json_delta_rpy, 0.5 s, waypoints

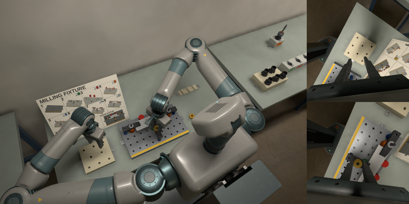R 348 29 100, 0 0 -100, 97 23 0, 33. L 406 350 158, 0 0 -100, 82 58 0, 48. Base. Camera -58 341 1136, 45 -31 -83, -51 -86 4

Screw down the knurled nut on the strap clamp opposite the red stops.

{"right": {"position": {"x": 0.6, "y": -0.6, "z": 0.6}, "rotation": {"roll": -0.1, "pitch": 0.0, "yaw": -69.9}, "grip": 0.00}, "left": {"position": {"x": -0.2, "y": -0.7, "z": -0.1}, "rotation": {"roll": 0.2, "pitch": 0.0, "yaw": -0.6}}, "base": {"forward": 0.0, "left": -0.2, "turn_left": 0.0}}
